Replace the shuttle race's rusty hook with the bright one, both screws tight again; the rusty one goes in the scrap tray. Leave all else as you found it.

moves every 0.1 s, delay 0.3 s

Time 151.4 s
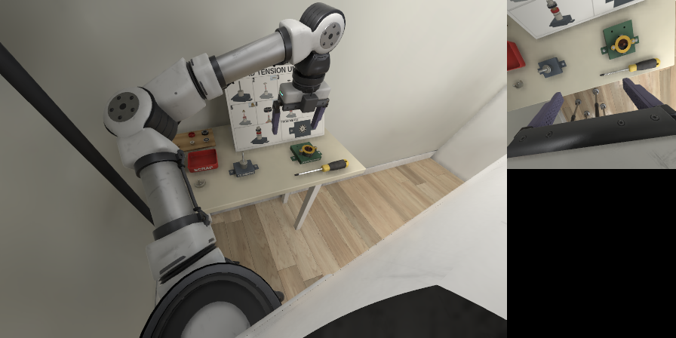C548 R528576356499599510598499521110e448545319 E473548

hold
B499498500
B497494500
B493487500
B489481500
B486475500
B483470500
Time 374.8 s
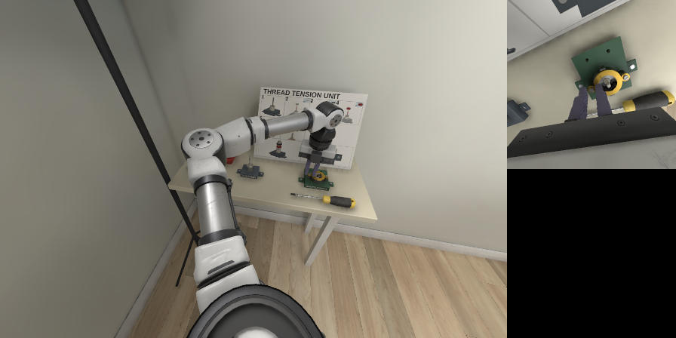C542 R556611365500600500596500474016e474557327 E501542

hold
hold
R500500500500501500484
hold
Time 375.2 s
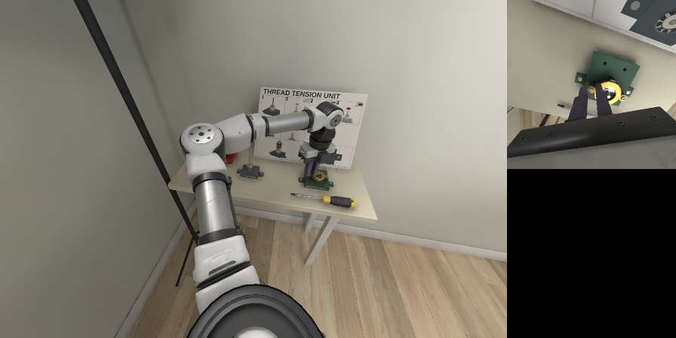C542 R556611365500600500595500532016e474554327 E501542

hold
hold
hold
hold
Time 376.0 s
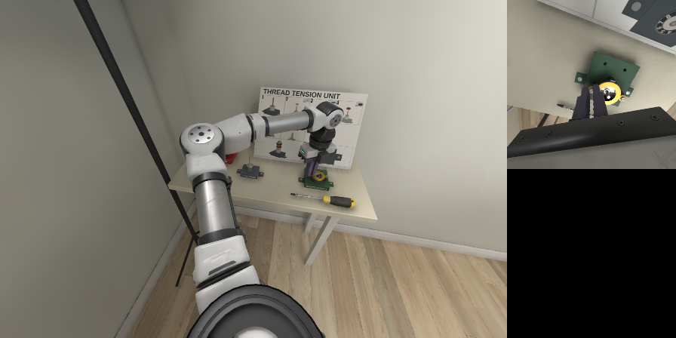C542 R556611365500600500595500532008e474554326 E501542

R500500500500556500500
R500500500500556500500
R500500500500543500500
R500500500500522500500
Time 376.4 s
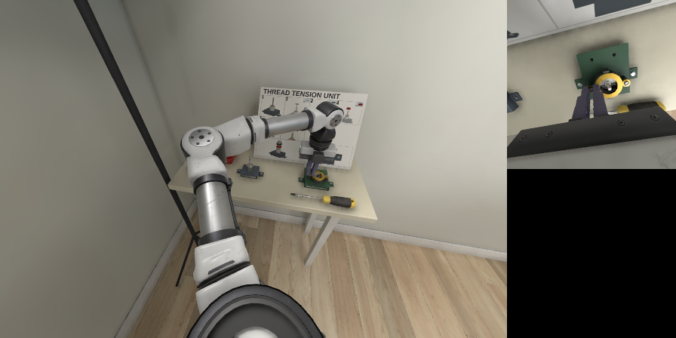C542 R556611365500600500596500471008e474557327 E501542

hold
hold
R500500500500500500510
hold
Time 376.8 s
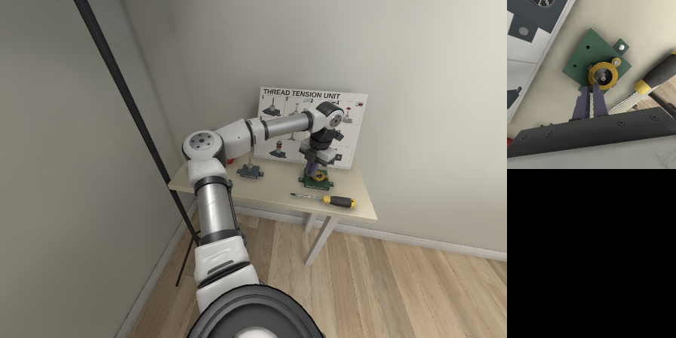C542 R556611365500600500563501422008e474559328 E501542

hold
hold
hold
hold
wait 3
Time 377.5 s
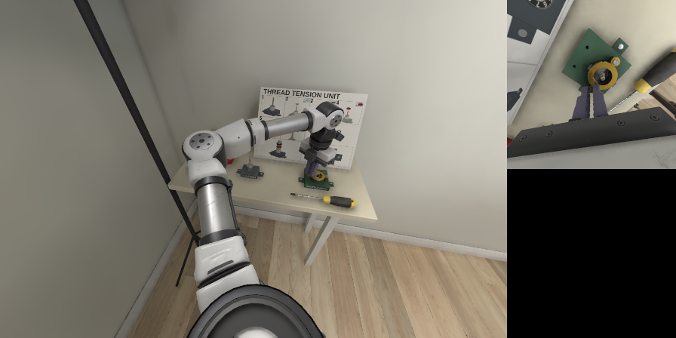C542 R556611365500600500562501422015e474559328 E501542

hold
R500497500
R501493499500501501505
R502489496500506503500
R504486492501511506510
R507487487501514508500
R510489484501515509514
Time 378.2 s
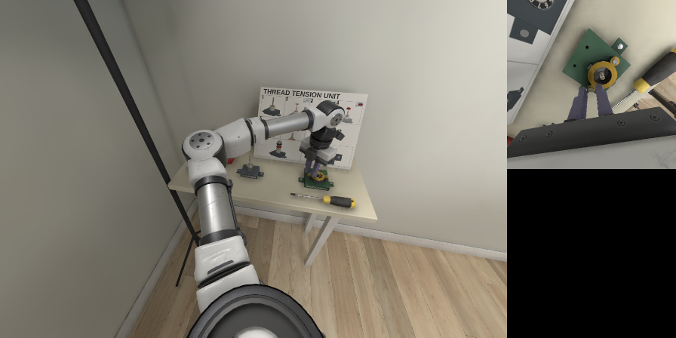C542 R556610365499600500562501421018e474558328 E501542

R510492483500515510500
R510494481500515510505
R511496481500515510500e521496503
R512498481499515509505e523497503
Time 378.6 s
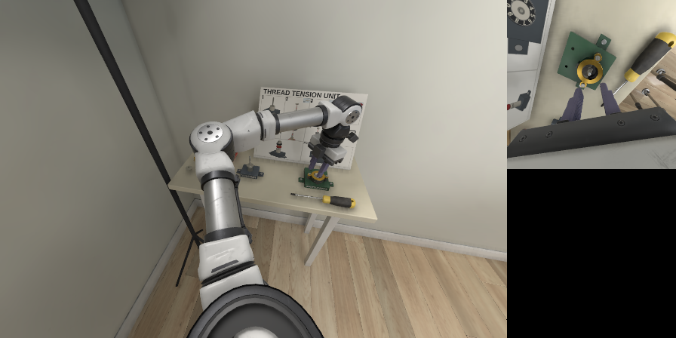C542 R559604360489599503545508411033e480553328 E501542

R513500481498514509500
R513501481498514510500
R513502482497514511500e528490499
R513504483496514510500e528487497
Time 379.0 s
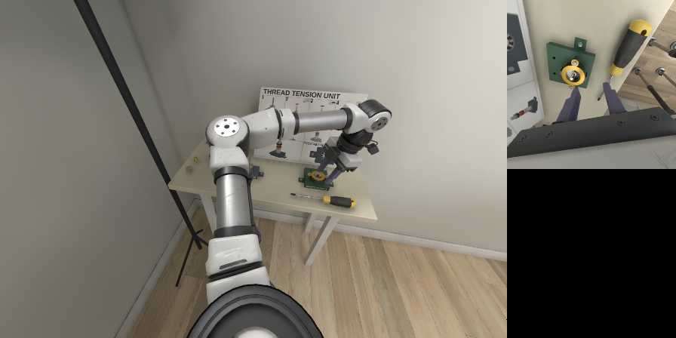C542 R564603352476597507523512403043e489551329 E501542

R513505484496514510500e528491497
R513508485496514510500
R511510488496513510500
R509511491496511509500e524500498
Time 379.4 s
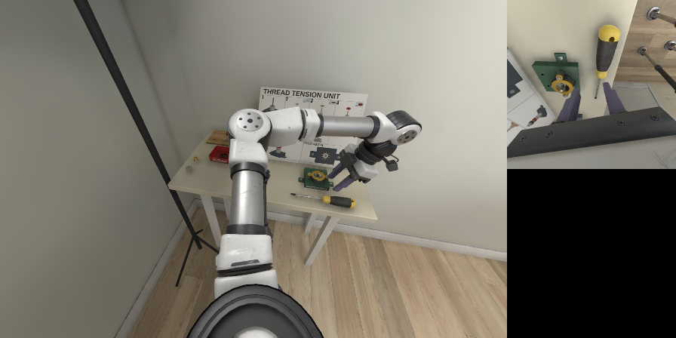C542 R569603344463592509500510400043e501546329 E501542

R506509494497508507500e518494496
R503506497498505504500e511493496
R501504499499503501500
hold
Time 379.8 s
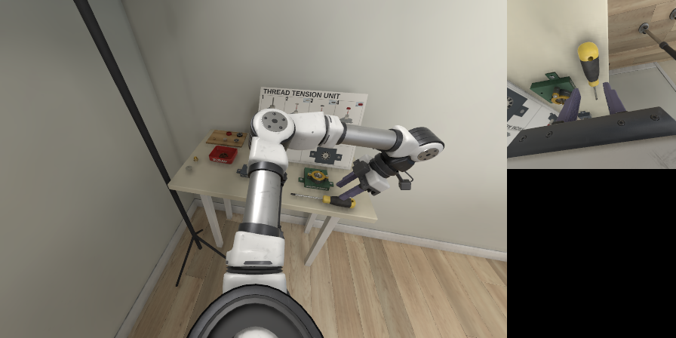C542 R574607339452587512481502402043e512547328 E501542

R500500500500500500500
hold
hold
R500503500
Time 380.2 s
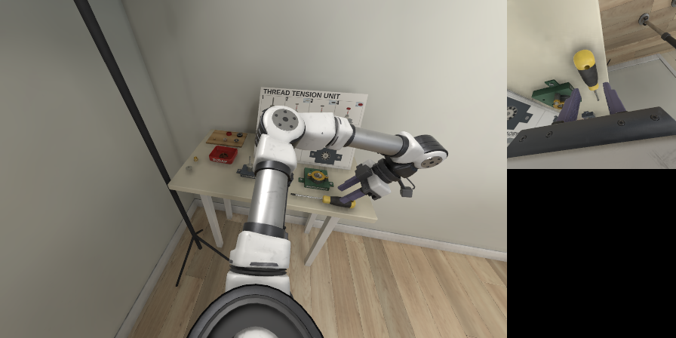C542 R575609338449585513475500403043e515545327 E501542

R500507500
R500513500
R500517500
R500518500
R500515500
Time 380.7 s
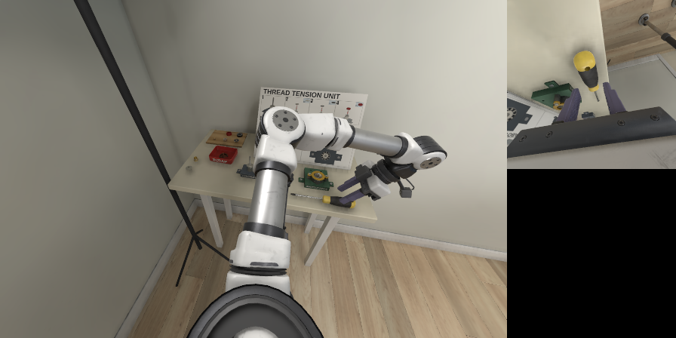C542 R575611338449585513476500403043e515546328 E501542

R500510499
R500506500
hold
hold
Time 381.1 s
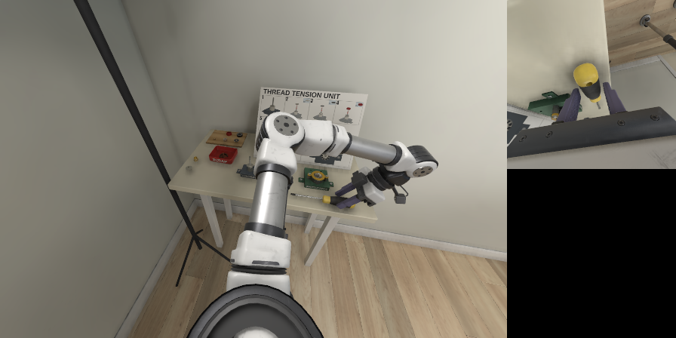C542 R575618338449585513476500403043e516549329 E501542

R500500500500500500460
R500500500500500500460
R500500500500500500460
hold
R500500500500500500467
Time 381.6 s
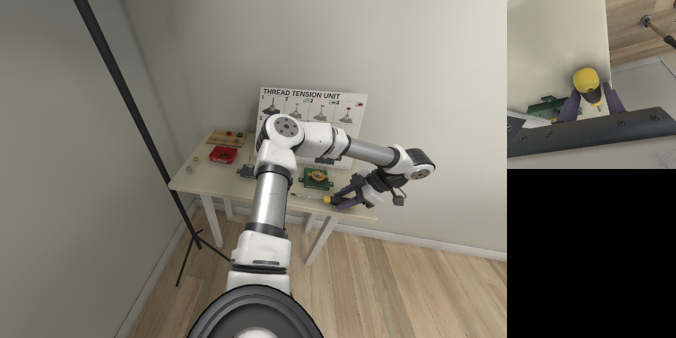C542 R575619338449585513476500403043e516550329 E501542

hold
R500499500
R500494500
R500488500
R500485500
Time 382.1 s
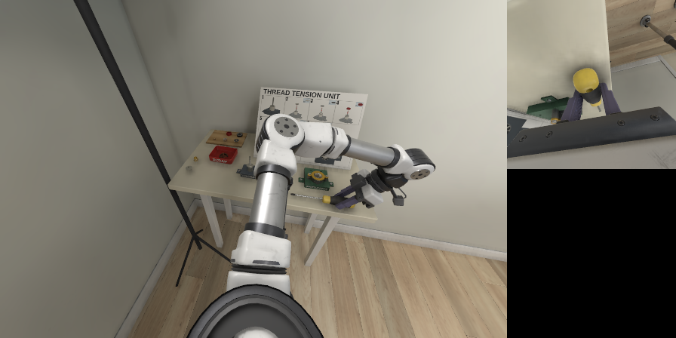C542 R575619338449585513476500403033e516550329 E501542

R500485500
R500491500
hold
hold
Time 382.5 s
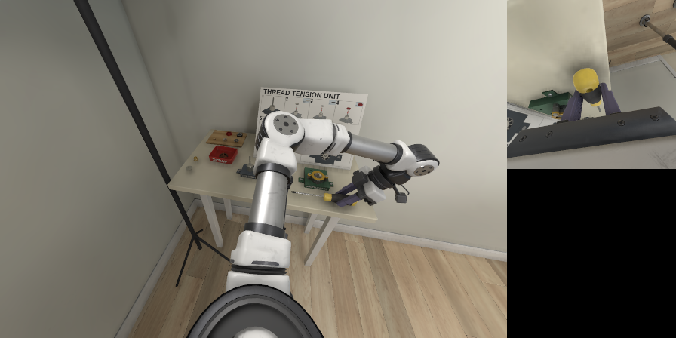C542 R575615338449585513476500403033e516548328 E501542

R499498500502499500500
R499495501505497499500
R499491503508494497500
R498488504511492496500
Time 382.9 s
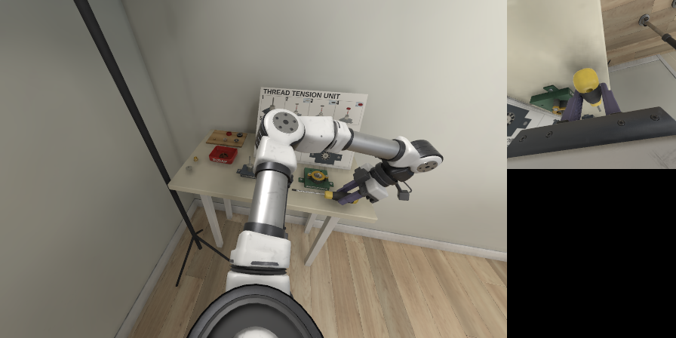C542 R575613338449585513476500403033e515547328 E501542

R496487506513490495500
R496486507514489494500
R495487508514489493500
R494487508514490493500
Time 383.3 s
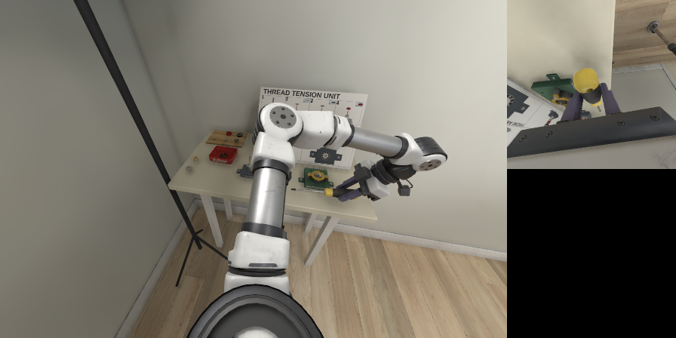C542 R574609339452585520485514402033e514543327 E501542

R494487509513489493500
R494487509513489492500e486495498
R493487510513489492500e484501501
R493487510513490492500e484499500
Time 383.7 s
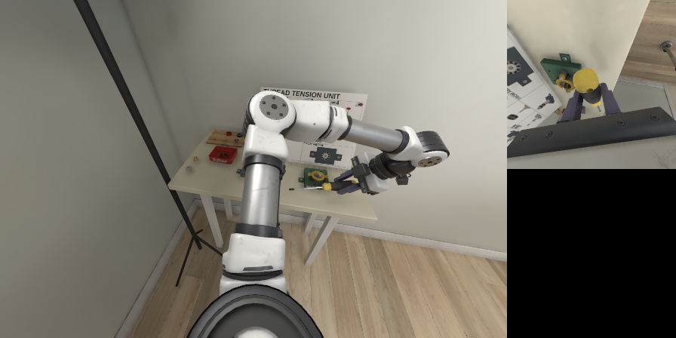C542 R572603343457585530504535406033e509537325 E501542

R494486509513490491500
R494486509513490491500e485498499
R494487509512489490500e484506502
R493487509511489490500e484503501
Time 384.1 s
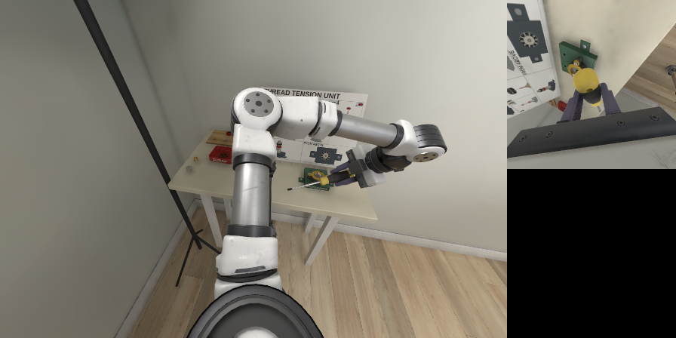C542 R569598347462584539523550417033e502535324 E501542

R493486509511490490500
R494485509512491489500
R494485509511490489500e485498497
R494485509511490488500e485509502
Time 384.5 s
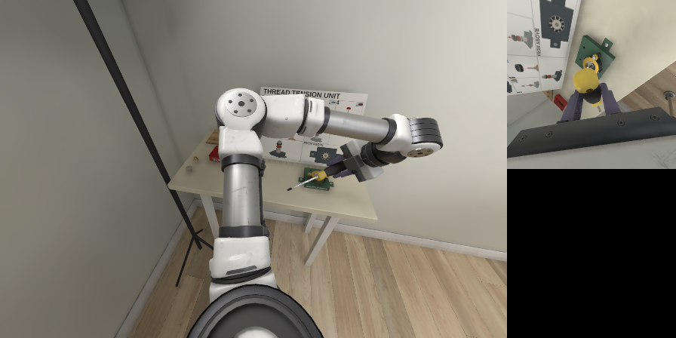C542 R566592351467581548544558432033e496536324 E501542

R495485509511490488500e485509502
R494485508510491488500
R495485508510491487500
R495484508510491487500
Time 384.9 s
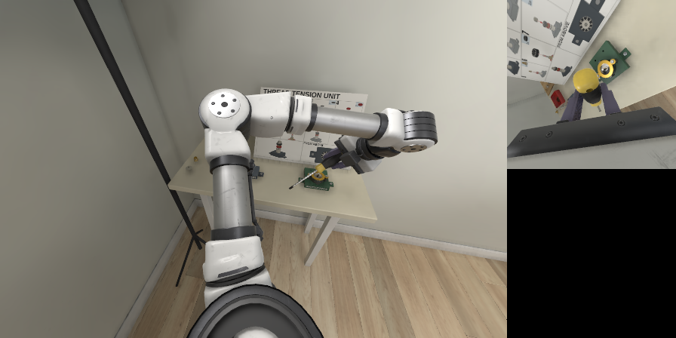C542 R564586355474578557563559449033e489536323 E501542

R495484508509491487500
R495484508509492486500
R495485508509492486500
R495485507509492486500
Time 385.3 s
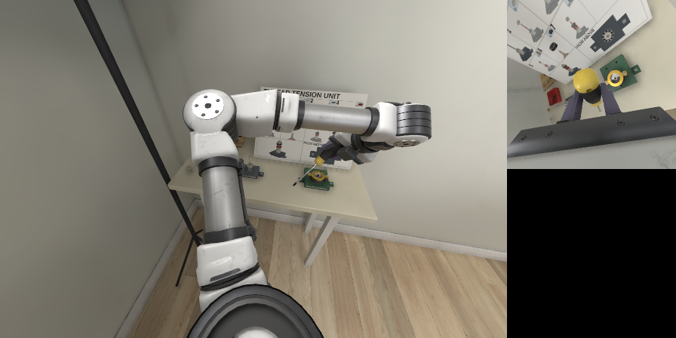C542 R561579358480573565579551467033e483535322 E501542

R495484507508492485500
R495484508508492485500
R494486508508492485500
R495487508508493485500
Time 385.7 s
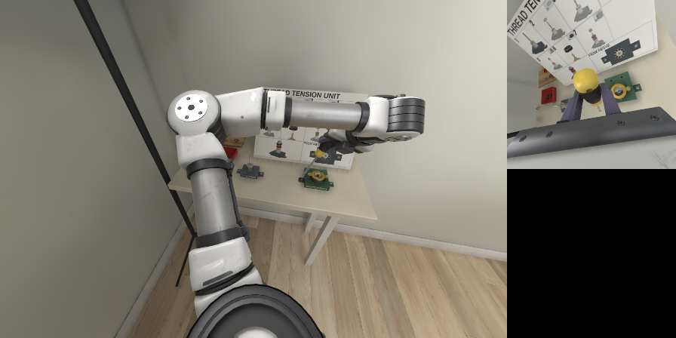C542 R559572361487568573592536483033e477535320 E501542

R495492507507494485500
R496498506506494486500
R497502504504496489500
R499503502503498493500
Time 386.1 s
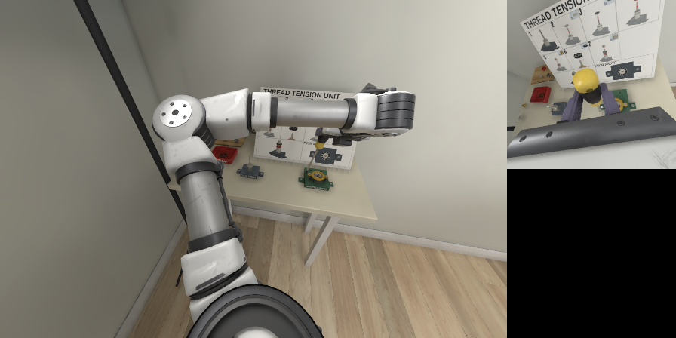C542 R557567365493561579599515497033e471537318 E501542

hold
R500501500500499499500
hold
hold
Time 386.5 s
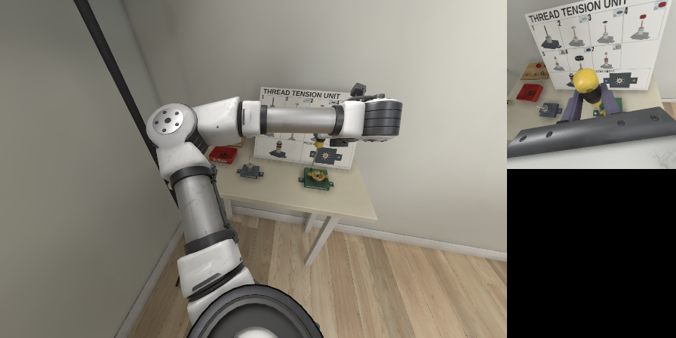C542 R556567366498557582600501502033e467540318 E501542

R500503501500502500500
R500506501500503500500
R500507501
R500506500
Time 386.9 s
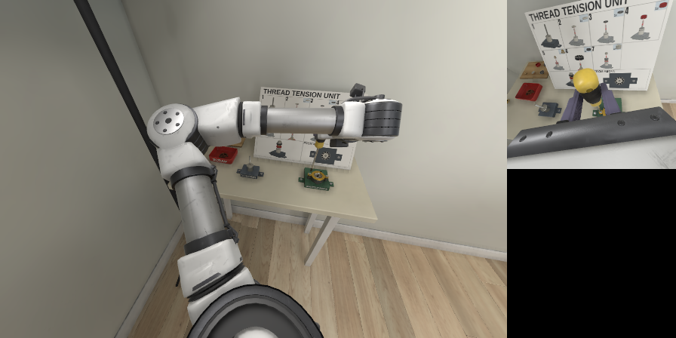C542 R556568366498558582600500503033e467541319 E501542

R500504499
R500503500
R500502500
R500503500
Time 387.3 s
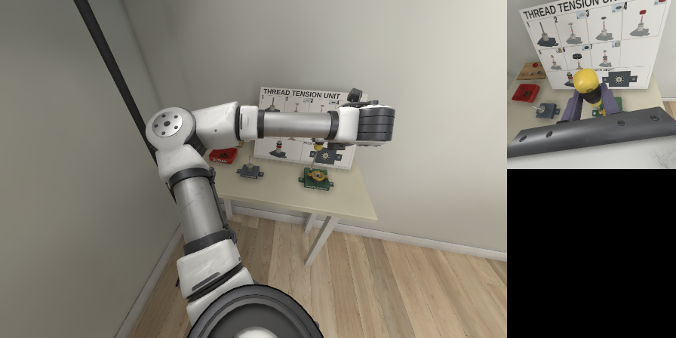C542 R556570367500558582600500500033e466542319 E501542

hold
R500503501500500500500
hold
hold
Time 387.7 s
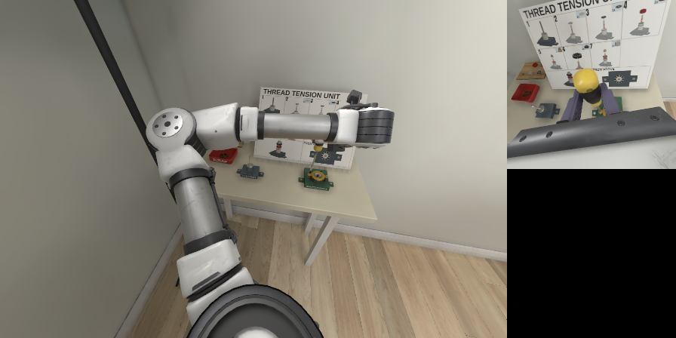C542 R556571366500557582600500500033e466543319 E501542

R500501501
R500499501
R500498501
hold
R500499500
R500501500
R500503500
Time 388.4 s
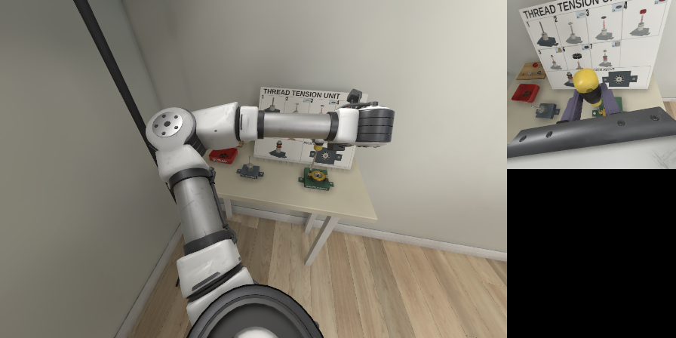C542 R556570367500557582600500500033e466542319 E501542

R500503500
R500502500
hold
hold
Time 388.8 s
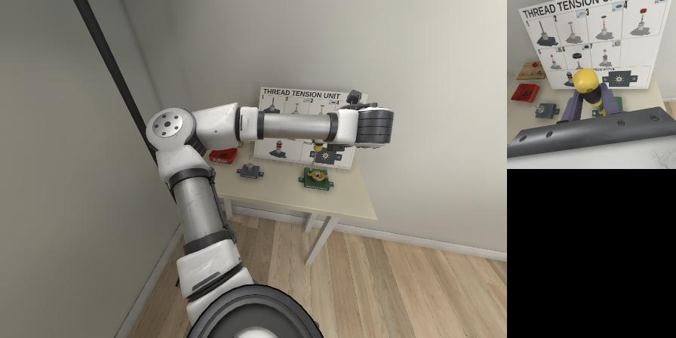C542 R556571367500557582600500500033e466543319 E501542

R500501500500502500500
R500501500500505500500
R501501500500510500500
R501501501500514500500
R501502501500516500500
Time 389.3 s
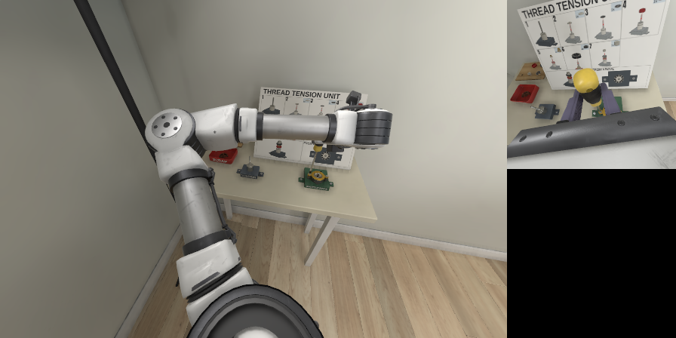C542 R556571367501557582600500498033e465543319 E501542

R501502500500517500500
R501502500500518501500
R501502500500519501500
R501502500500519500500
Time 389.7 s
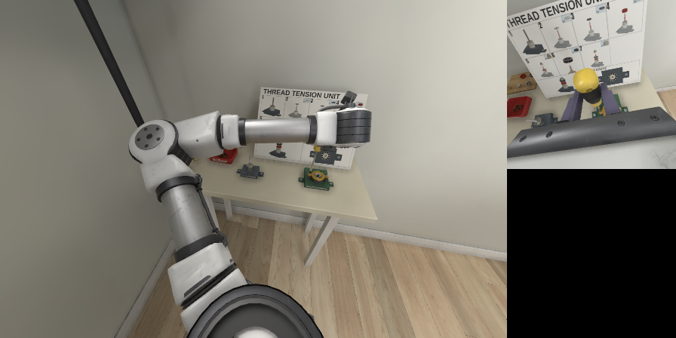C542 R557571367517557580598500479033e458547316 E501542

R501502500500518500500
R501502500500517501500
R501502500500516501500
R501502500500513500500
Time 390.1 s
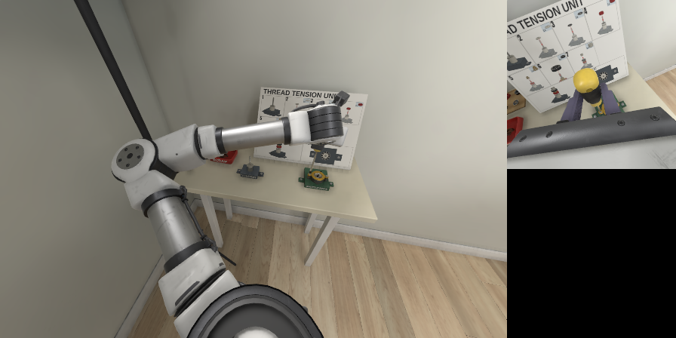C542 R557571366538557573589500454033e448555312 E501542

R500501500500508500500
R500501500500503500500
R500500501500498501500
R501496500500496501500
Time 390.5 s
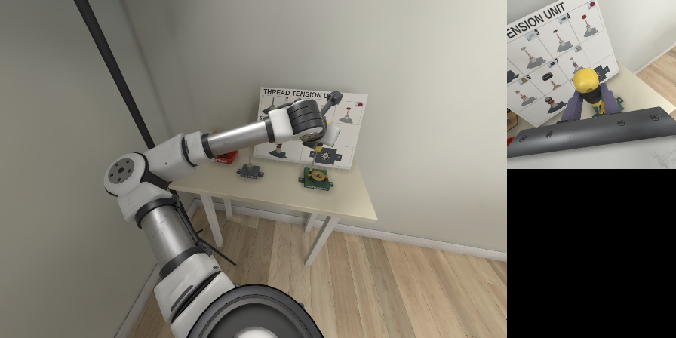C542 R557571366551557564579500438033e442562310 E501542

R501491500500495500500
R505488499500491500500
R509490498500486500500
R513493498500484500500
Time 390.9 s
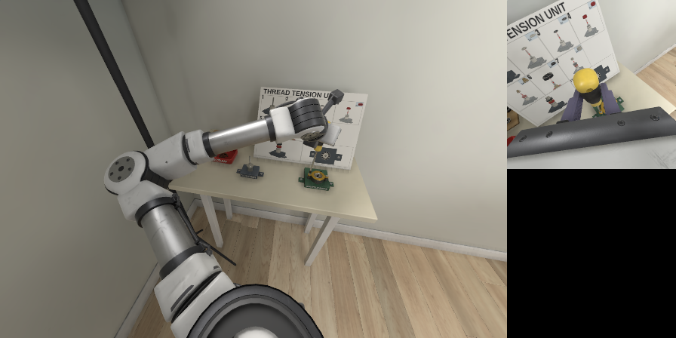C542 R558570366548558566580500441033e443561310 E501542

R513495498500483500500
R513497498500482500500
R513498497501482500500e539486517
R513500497501482500500e541496520
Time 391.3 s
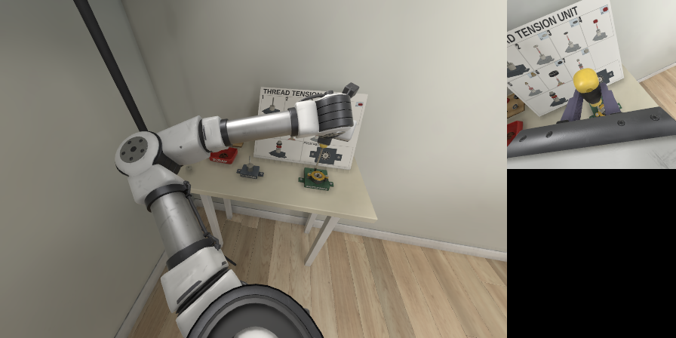C542 R561567366535558574591500458033e451552313 E501542

R513502497500482500500e542494517
R513503497500484500500
R511502497500485500500
R508502498500489500500
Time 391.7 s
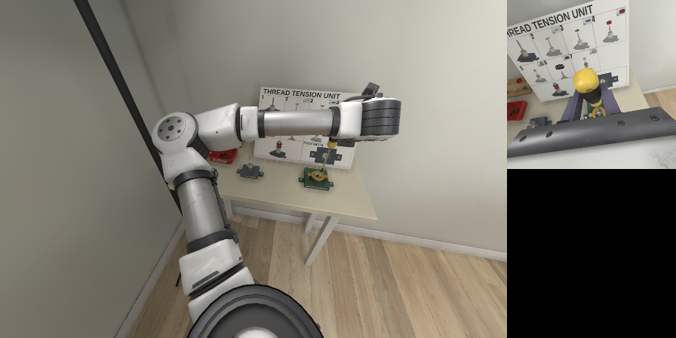C542 R567566365514557581599500483033e467545320 E501542

R505501498500493500500
R502501499
hold
hold
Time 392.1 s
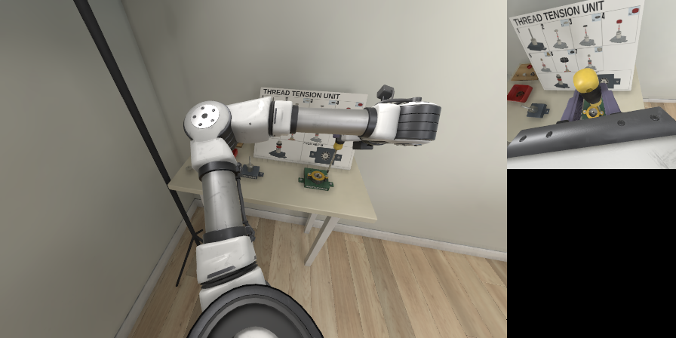C542 R571568364498557582600500503033e481541324 E501542

R500503500500502500500
R500506500500503500500
R500507501
R500505501
R500504500
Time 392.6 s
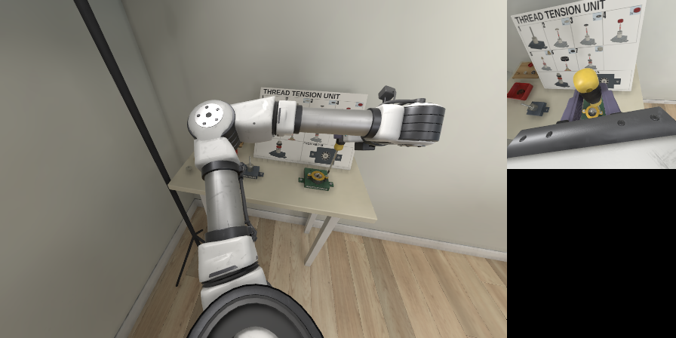C542 R571568364497557582600500503033e483541324 E501542

R500503499
R500503500
R500502500
R500501500
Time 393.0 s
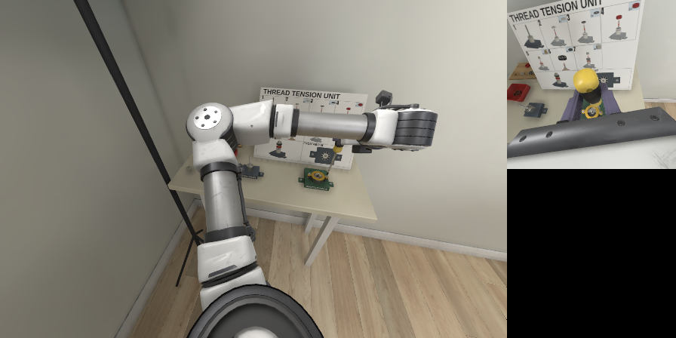C542 R571571364499557582600500502033e482543325 E501542

hold
hold
R500501500500503500500
R500501500500506500500
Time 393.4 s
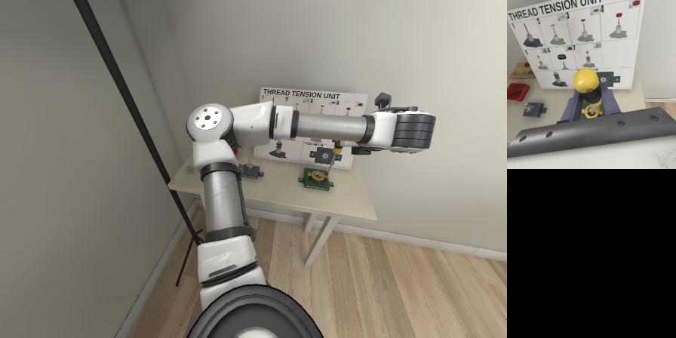C542 R571571364499557582600500502033e482543325 E501542

R500501500500510500500
R501501500500513501500
R501502501500516501500
R501502501500517501500
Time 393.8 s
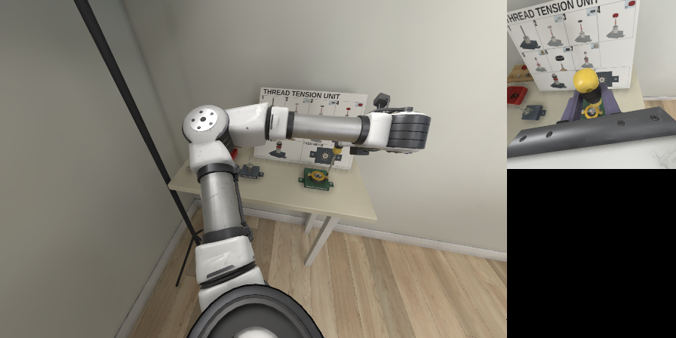C542 R571571364504557582600500496033e480544325 E501542

R501502501500517500500
R501502500500518500500
R501502500500518501500
R501502500500518501500
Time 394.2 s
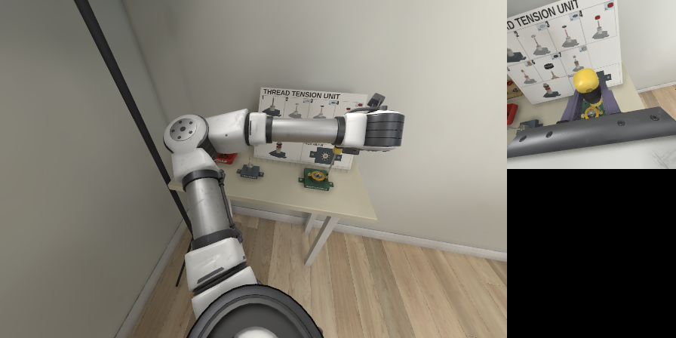C542 R572572364522557579596500473033e470548323 E501542

R501501500500517501500
R501501500500516500500
R501501500500512500500
R500501500500508500500
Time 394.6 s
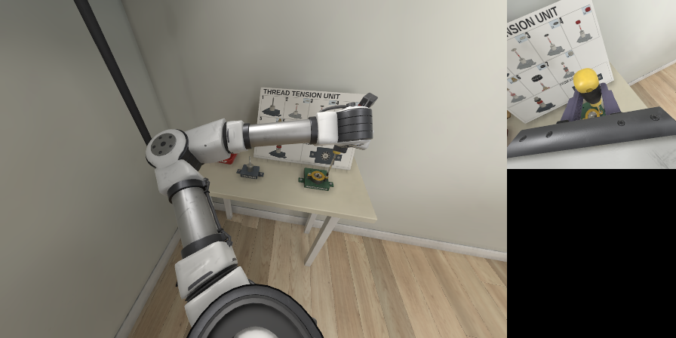C542 R572572363541557571586500450033e460555320 E501542

R500501500500502501500
R500500501500498501500
R500496501500496501500
R500492500500496500500
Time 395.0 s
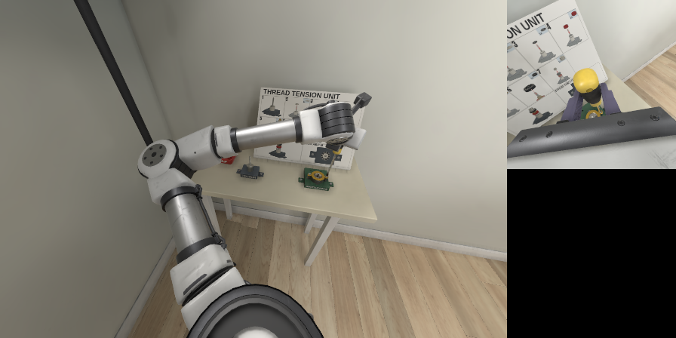C542 R573572363551557564578500438033e455560319 E501542

R500491500
R500493500500499500500
R500496500
R500498500
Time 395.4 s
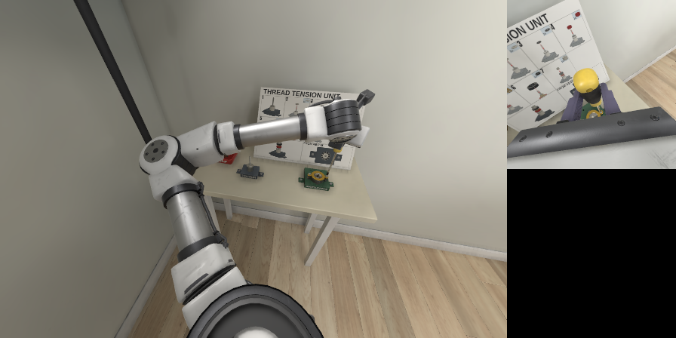C542 R573570363548558566581500442033e456557319 E501542

hold
hold
R500499500500500502500
R500498499500501506500
R499497496500502511500
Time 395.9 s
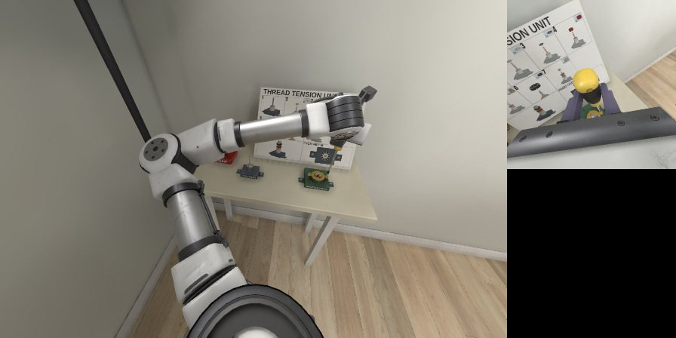C542 R573568363547558567581500442033e457556319 E501542

R499497494500504515500
R500500492500504517500
R500504491499505518500
R500508491498505519500e519493507
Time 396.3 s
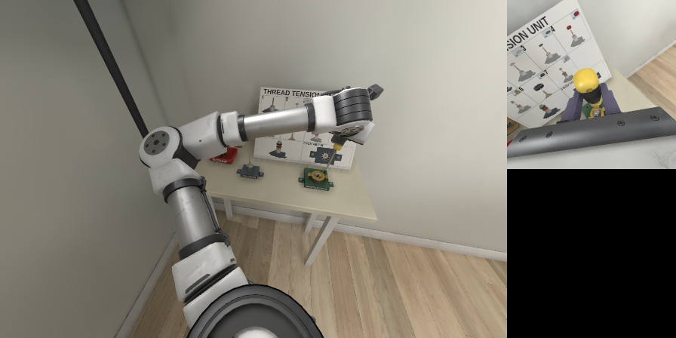C542 R572567362542563566580510440033e459552319 E501542

R500509491498505518500e521500510
R500511491497506518500e521500509
R500511492497506518500e521503510
R500512491496507518500e522502509
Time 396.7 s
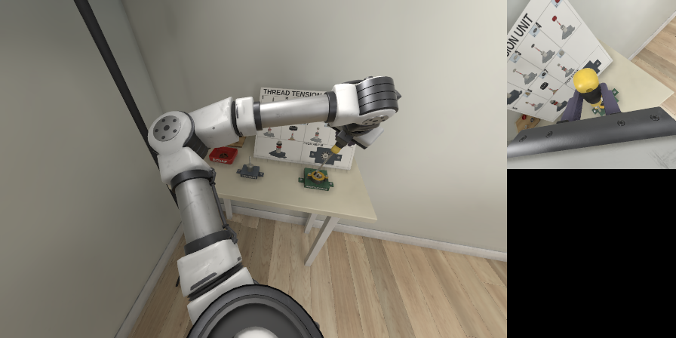C542 R572570359528574562570529434033e466545320 E501542

R500513492496507518500
R500513492495507517500
R500512492495507517500
R500513492494508517500
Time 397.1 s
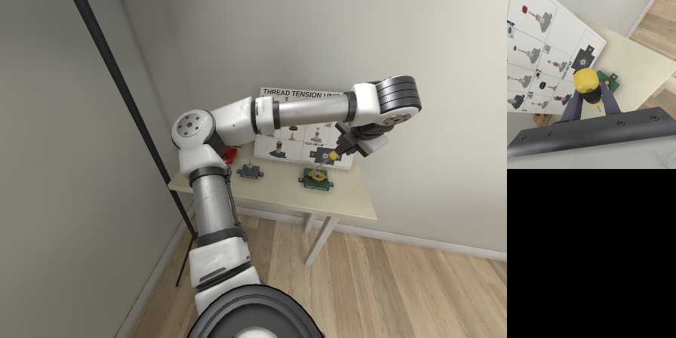C542 R572575355513582556553542426033e475545324 E501542

R501514491493508516500
R501515491492508516500
R501516492492508516500
R501516492492508515500e520496501
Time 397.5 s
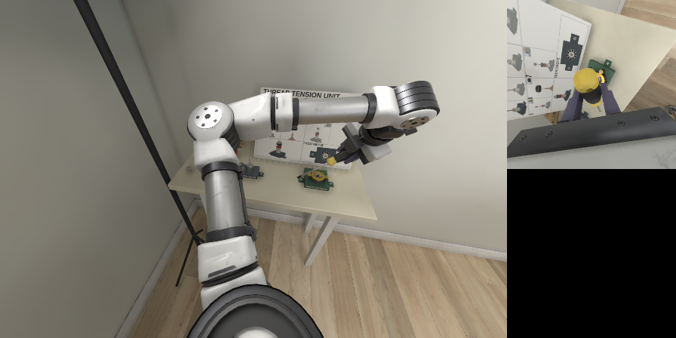C542 R572580352497587549533547418033e483542325 E501542

R501516491491508515500e520497501
R501517491491508514500
R501520491490508514500
R502522491489508514500
